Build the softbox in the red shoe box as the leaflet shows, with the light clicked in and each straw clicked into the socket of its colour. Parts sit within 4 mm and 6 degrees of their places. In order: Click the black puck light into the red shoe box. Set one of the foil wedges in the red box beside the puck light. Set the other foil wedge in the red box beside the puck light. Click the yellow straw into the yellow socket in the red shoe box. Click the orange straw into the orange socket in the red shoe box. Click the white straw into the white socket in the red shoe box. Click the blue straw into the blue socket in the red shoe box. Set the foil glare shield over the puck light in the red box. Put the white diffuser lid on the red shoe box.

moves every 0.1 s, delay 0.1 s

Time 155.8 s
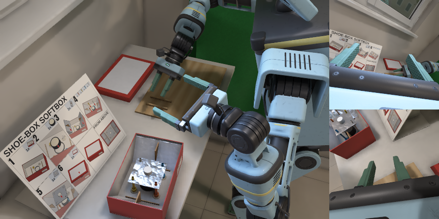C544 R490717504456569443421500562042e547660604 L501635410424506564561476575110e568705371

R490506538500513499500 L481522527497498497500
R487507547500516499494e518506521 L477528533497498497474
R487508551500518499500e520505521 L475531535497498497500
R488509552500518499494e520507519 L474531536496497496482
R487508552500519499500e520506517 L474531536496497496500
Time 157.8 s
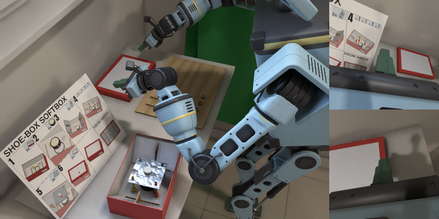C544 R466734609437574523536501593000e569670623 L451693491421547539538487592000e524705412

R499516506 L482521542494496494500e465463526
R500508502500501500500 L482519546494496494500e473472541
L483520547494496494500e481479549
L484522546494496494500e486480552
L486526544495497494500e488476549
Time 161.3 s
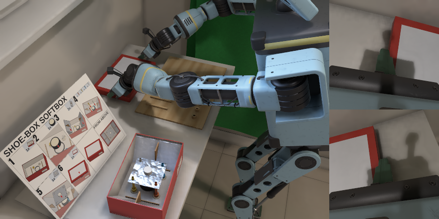C544 R465750609438574526538500592000e566678617 L435749538438574524537501593000e516682469

hold
hold
R498501495 L502500505
R497499494 L503498506
R498490494 L503490506
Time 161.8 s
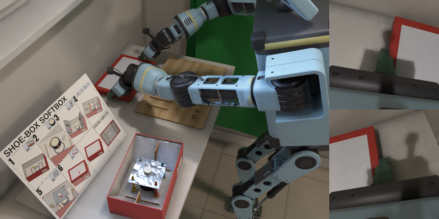C544 R465750609438574526539499592000e565678617 L435749538437574523536501593000e517682470

R498479493 L503478506
R498465493e501481508 L503465505
R500457492e502477510 L504457504
R504452487e505477511 L509452498
R509453479e506480510 L515453490
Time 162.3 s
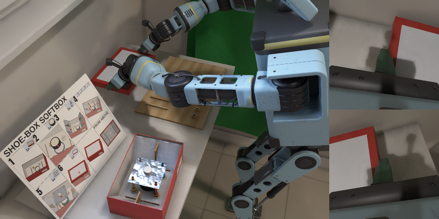C544 R465735608439574527539499592000e567669622 L435733537437574523536501593000e509673459

R516462468499498500500e506485507 L522462479501500499500
R522474460e504491505 L529474470
R526486454499497501500e502497502 L534486464501500499500
R528495451e499502499 L536495461501500499500
R528497450e495503496 L536497460501500499500
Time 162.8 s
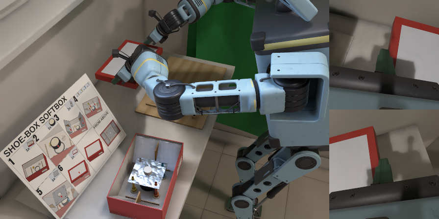C544 R477721592438574526538499593000e570665625 L448718520437574522534501594000e503667431

R528500449499497500500 L536500458501500499500
R525500448 L533500457501500499500e507497453
R522499446499497500500 L530499456501499499500
R519500445498497500500 L527499454501499499500
R517500443498497500500 L525500453
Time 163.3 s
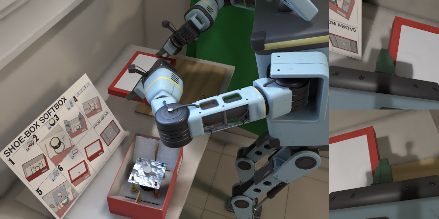C544 R491720567438574525536499593000e562669618 L464718494436574520532501595000e508666405

R514500442499497501500e471509469 L522499452501499499500e521494452
R512499442499496501500e470507465 L520499451e525492453
R511499442499496500500e470507462 L519499451501499499500e529493453
R512500442e468498458 L520500451501499499500e534494454
R512499442499497500500e466483453 L520499451e539492455
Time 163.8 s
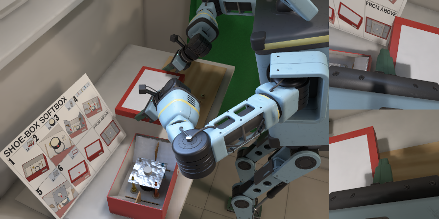C544 R498721538437575522532499595000e546672599 L474718466436575518528501596000e523663378

R511498442499496501500e468474449 L519499451501499499500e543490457
R512500442e472474446 L519500452501499499500e547489461
R511499443498497500500e478478444 L519499453
R511501448498497500500e484484449 L518501458501500499500
R510502455e490495456 L515502465
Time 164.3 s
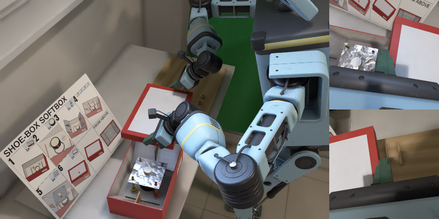C544 R504720510436574520529499596000e533660572 L483718437435574516526502597000e549657358

R507502465e495502467 L511503476502500500500
R505502475499498500500e497498475 L508502485
R503501484e498495485 L506501495
L504500502501501499500
hold
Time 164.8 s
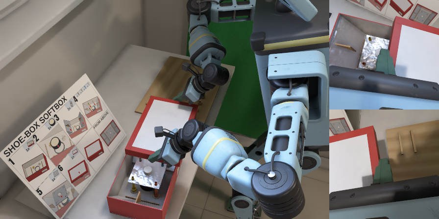C544 R507722498436574520528499596000e531660561 L486719424435574516525501597000e560654353

hold
hold
hold
B500501500
B500503500
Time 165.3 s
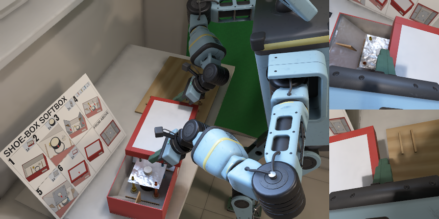C544 R507722498436575519528499596000e531660561 L486719424435575515525501597000e560654353

R499499495499499501500 B501504500
B501505500
B501507500
B500508500
B500508500
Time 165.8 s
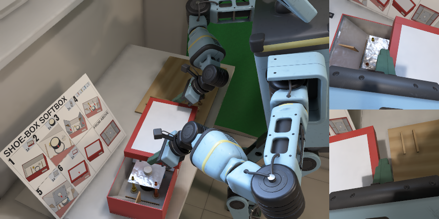C544 R506722496436574519528499596000e530660558 L485719422435575515525502597000e558654350

B501508501
B501509501
B501510500
B501511500
B501511500
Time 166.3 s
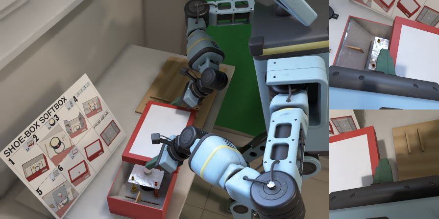C544 R505722491436574519528499596000e528660553 L484719417435575515524502597000e557654345

B501510500
B501510500
B501510500
B501509500
B501509500
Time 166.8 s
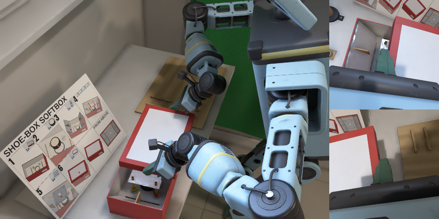C544 R503722485436574519528499596000e527660548 L482719411435575515524501597000e555654340

B501508500
B501507500
B501506501
B500505501
B500504500
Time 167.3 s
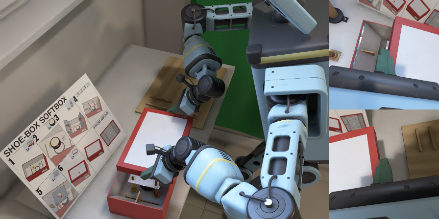C544 R501722481436574519527499596000e525660544 L481719407435575515524501597000e554654336

B500503500
hold
B500501500
B501502500
B501505500
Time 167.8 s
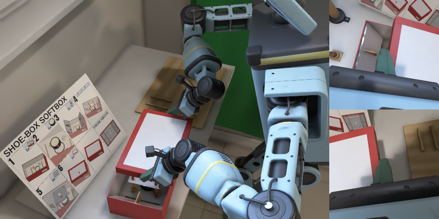C544 R501722480436574519528499596000e525660543 L480719406435575515524502597000e554654335

B501507500
B501508500
B501509500
B500509500
B500508500
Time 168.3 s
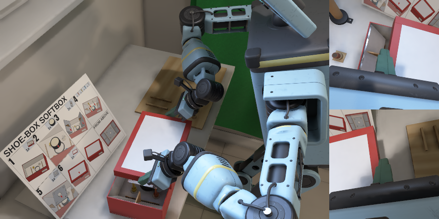C544 R500722476436574519527499596000e523660539 L479719402435575515524502597000e552654331

B501506500
hold
hold
hold
hold
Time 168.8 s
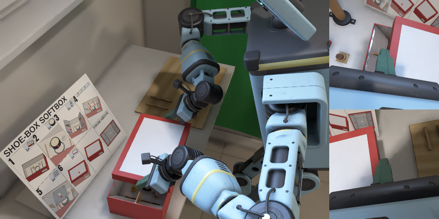C544 R499722475436574519528499596000e523660537 L478719400435575515524501597000e552654330

hold
hold
hold
hold
R495496487499499498500 L498500497502501498500
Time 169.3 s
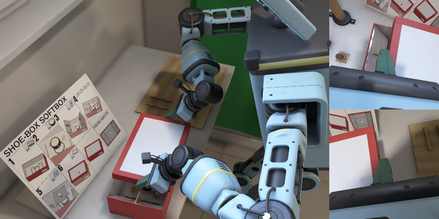C544 R499722475436574519527499596000e523660537 L478719401435575515524501597000e552654330

R490493478500499496500 L493500487503501495500
R487491469501498494500 L489500478504501493500
R485490466501498493500 L487501475504501493500
R487494472501499495500 L490502481503500495500
R492500481500499496500 L494505490502500496500
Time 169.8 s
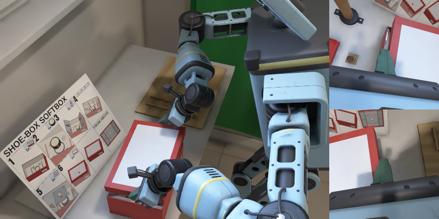C544 R492718462444580521527493596000e523658526 L472720388443580518524495597000e557652328

R496506489 L498508498
R499509494499499500500 L500509503
R501507498 L502507508501501500500
R502504501 L503504510
hold
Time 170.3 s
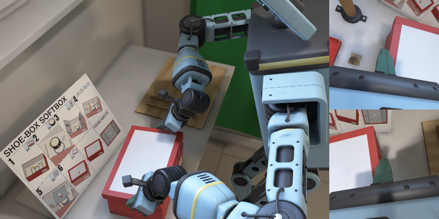C544 R492722461445581522526492596000e523660525 L472724387444581518524495597000e556653328

L502500507
R500500497
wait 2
R500501498 L502499507
R501503499498499500500 L502499508500501500500
R502505499497499501500 L502499508499501500500
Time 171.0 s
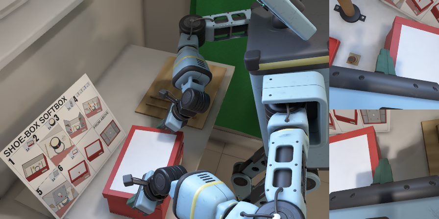C544 R492722462445581521526492596000e523661526 L472724388444581518524495597000e555653329

R502505498497500501500 L503499508499501501500
R502505498497500500500 L503499507499501501500
R503504497497499500500 L504500507
R503503497497499501500 L505500506500501500500
R504503496 L506500505
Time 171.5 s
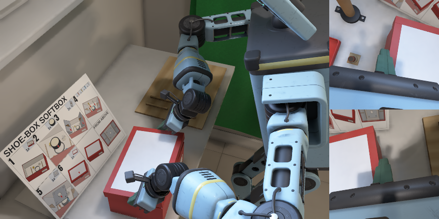C544 R493725463444581519527496596000e523663528 L472724388444581515524499597000e554653329

R504503496499499502500 L506501505501501501500
R504502495 L505502505501501502500
R502503495499499503500 L504503505502501502500
R502504495499499503500 L504504505502501502500
R501504495500499502500 L504505505502501502500
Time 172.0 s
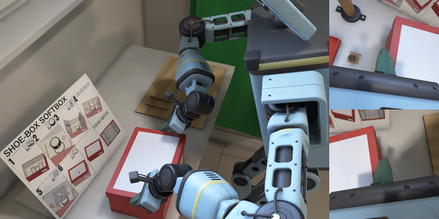C544 R495727463441579518527498596000e523664527 L474726388441579515524500597000e556653328

R501505495500499502500 L503505505502501502500
R501505495499499502500 L502505505502501502500
R500505495499499502500 L502505505
R500505496 L502505505
R500505496 L501505505
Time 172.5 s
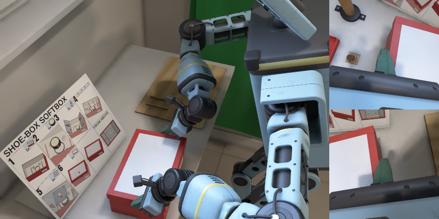C544 R495730462439577519527497596000e524666526 L474728388438577516524500597000e556653328

R500505496 L501505506
R500505496 L501505506
R500504496 L502504505
R500502496 L502502505
hold
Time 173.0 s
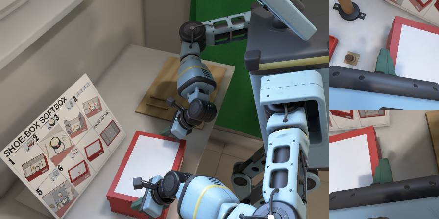C544 R495732462438576519527498596000e524667525 L474731388438577516524500597000e555654329

hold
R502500502 L501500499
R505499508499499500510 L500498492501501500510
R509494513500500500509e498492512 L502491485500500500509
R514487514500500500523 L507484483500500500524
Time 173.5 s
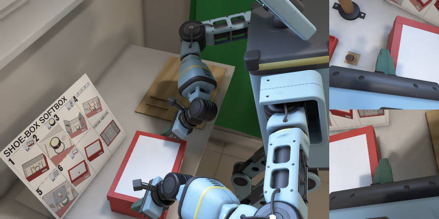C544 R496732465438576518526498597008e523666529 L474730386438577517525499597006e558653328

R521476513 L513475480
R526469513500500499534e498482511 L517469477500500500533e542486495
R527465510e497470504 L518466478
R524467507500500500523e498462498 L517467482501500499522
R518474505e500463495 L514474487
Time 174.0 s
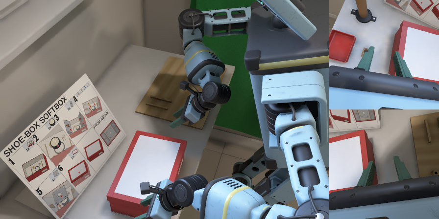C544 R509717471438577517526499597056e522652533 L482715375438577517525499597056e579645326

R512482503e501470495 L509482492500500500500
R506491502501501499500e501484496 L504492496
hold
hold
hold
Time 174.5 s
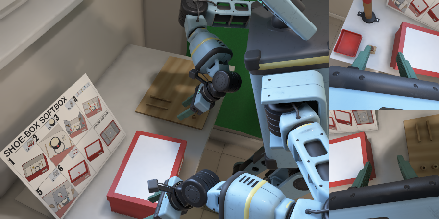C544 R513710472439577518526498596060e523644531 L486708371438577517525499597060e584642326

hold
hold
hold
hold
hold
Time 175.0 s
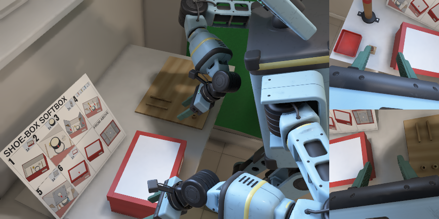C544 R513710472439577518526498596060e523644531 L486708371438577517525499597060e584642326

hold
hold
hold
hold
hold
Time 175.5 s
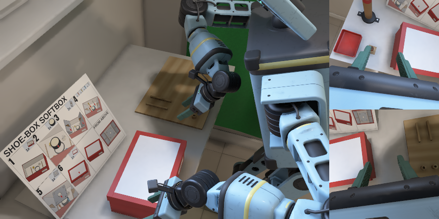C544 R513710472439577518526498596060e523644531 L486708371438577517525499597060e584642326

done
